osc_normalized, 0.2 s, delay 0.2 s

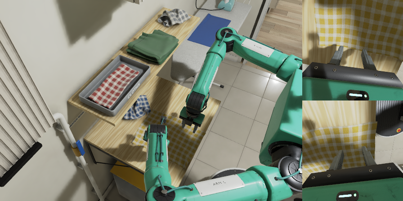R 463 27 63, 2 4 -100, -100 -1 -2, 50. L 562 202 64, 15 -21 -97, -99 1 -15, 50. Base. Camera 285 716 1110, 32 -55 -77, -87 -50 -1

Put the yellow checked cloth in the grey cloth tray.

[0.051, -0.080, -0.037, 0.045, 0.015, -0.011, 0.09, -0.132, -0.026, -0.042, 0.037, 0.074, 0.015, 0.09, 0.000, 0.000, 0.000]
